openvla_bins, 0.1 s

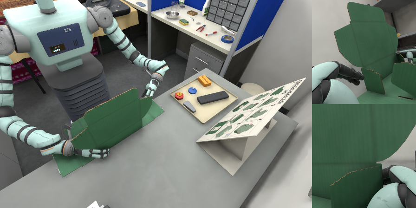R -224 185 689, 71 3 70, 65 33 -68, 54, tips 19 5 101, 18 72 105, 3 72 105. L -63 -27 832, -55 81 21, -19 -36 91, 81, tips 13 11 103, 18 -88 105, 3 -89 105. Base. Camera 1484, 3 -66 -75

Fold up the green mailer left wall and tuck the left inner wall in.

128 128 128 128 128 128 189 128 128 128 128 128 128 128 128 128 126 122 137 120 149 125 255 128 128 128 128 128 128 128 128 128 128 128 128
